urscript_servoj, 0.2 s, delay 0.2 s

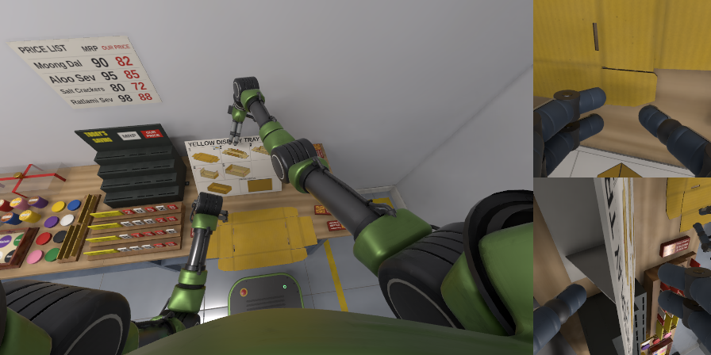R joints -18 57 40 9 -75 -152, 713 65 264, -37 35 -86, -92 0 40, 55, tips 0 -37 145, 12 36 147, -12 35 146. L joints -14 -11 113 -28 -97 -82, 421 162 84, 14 -24 -96, 10 97 -23, 26, tips 0 22 145, 12 -21 147, -12 -21 147. Torso joints 732. Base. Camera 103 -7 903, 52 -6 -85, -12 -99 0
servoj([-0.3104, 0.9989, 0.6912, 0.1628, -1.3051, -2.6503]) # right
rq_move(144) # right
set_thumb([0.000, -0.037, 0.145]) # right
set_index([0.012, 0.036, 0.147]) # right
set_middle([-0.012, 0.035, 0.146]) # right
servoj([-0.2441, -0.1891, 1.9782, -0.4915, -1.7011, -1.4395]) # left
rq_move(203) # left
set_thumb([0.000, 0.022, 0.145]) # left
set_index([0.012, -0.021, 0.147]) # left
set_middle([-0.012, -0.021, 0.147]) # left
set_torso([0.732])
set_base([0.000, 0.000, 0.0000])

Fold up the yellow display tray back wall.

servoj([-0.3113, 0.9014, 1.0686, 0.0320, -1.5795, -2.5314]) # right
rq_move(143) # right
set_thumb([0.000, -0.036, 0.145]) # right
servoj([-0.2450, -0.1904, 1.9803, -0.4919, -1.7019, -1.4390]) # left
